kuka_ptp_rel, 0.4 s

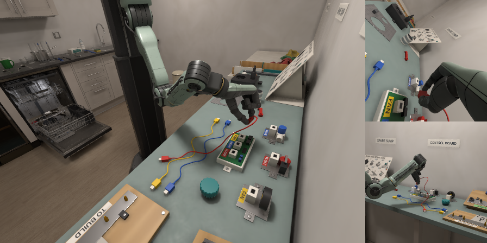R joints 5 32 95 53 -97 -80, 701 129 122, 43 24 -87, -2 97 25, 5, tips 21 38 148, 23 71 150, 8 54 76, -14 51 67. Torso joints 612. Base. Camera 1008 -336 459, -72 42 -56, 54 84 -6

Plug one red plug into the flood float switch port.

PTP_REL {A1 0.76, A2 6.02, A3 -13.36, A4 1.14, A5 4.02, A6 -22.69}
GRIP(0.0)
SET_thumb({thumb_x 1.0, thumb_y 0.2, thumb_z -0.9})
